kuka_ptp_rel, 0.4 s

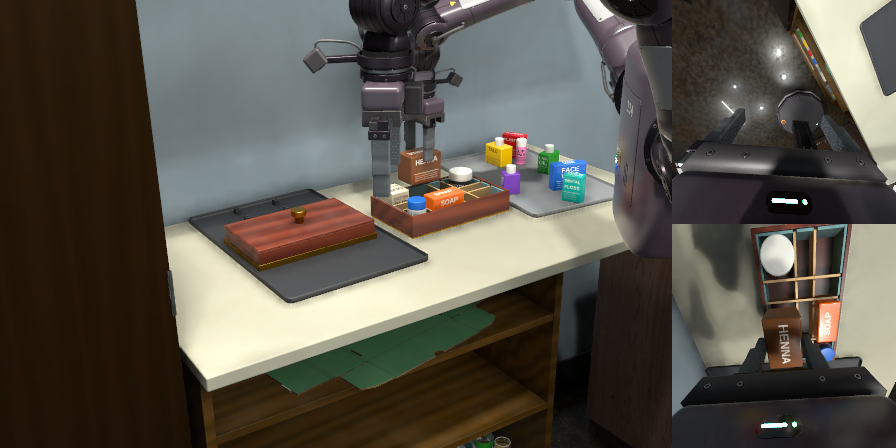R joints -30 130 13 93 -64 33 75, 475 -450 136, 0 0 -100, -66 75 0, 50. L joints 159 27 -140 96 -81 56 135, 464 227 330, 0 0 -100, 0 -100 0, 110. Torso joints 702. Base. Camera 345 1234 682, 17 -91 -39, -99 -17 -4

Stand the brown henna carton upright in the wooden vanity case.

R: PTP_REL {A1 -5.33, A2 -1.82, A3 0.52, A4 0.30, A5 4.33, A6 -3.94, A7 1.70}
R: GRIP(49.4)
L: PTP_REL {A1 0.02, A2 0.06, A3 -0.01, A4 0.05, A5 0.01, A6 -0.03, A7 0.01}
